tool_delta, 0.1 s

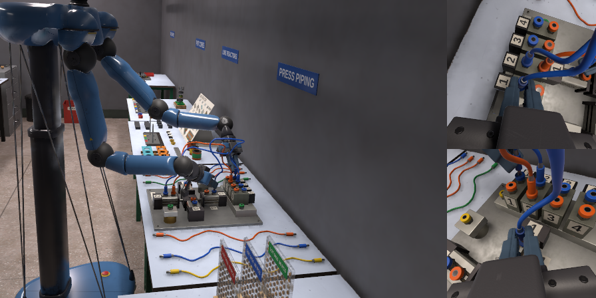R 0 653 1641, 52 55 65, 79 0 -62, 12. L 90 622 1753, 24 76 -61, -93 0 -37, 12. Base. Camera 1559, 2 29 96, 100 -7 0

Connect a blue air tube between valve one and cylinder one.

R495499503500500500488 L496500504500500500489 B500500500
